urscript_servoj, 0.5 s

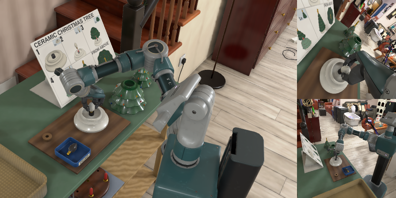R joints 115 59 -118 105 87 -116 159, 450 -355 89, 1 -1 -100, -48 -88 1, 19, tips 15 30 123, 23 64 125, 6 64 124, -10 43 56, -22 41 51. Torso joints 563. Camera 84 654 1075, 10 -75 -65, -97 -23 11
servoj([2.0041, 1.0295, -2.0631, 1.8352, 1.5180, -2.0184, 2.7736])
rq_move(203)
set_thumb([0.015, 0.030, 0.123])
set_index([0.023, 0.064, 0.125])
set_middle([0.006, 0.064, 0.124])
set_ring([-0.010, 0.043, 0.056])
set_little([-0.022, 0.041, 0.051])
set_torso([0.563])

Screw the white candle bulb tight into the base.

servoj([2.0095, 1.0400, -2.0649, 1.8616, 1.4873, -2.0081, 2.7232])
rq_move(189)
set_thumb([0.014, 0.026, 0.124])
set_index([0.024, 0.067, 0.125])
set_middle([0.006, 0.067, 0.124])
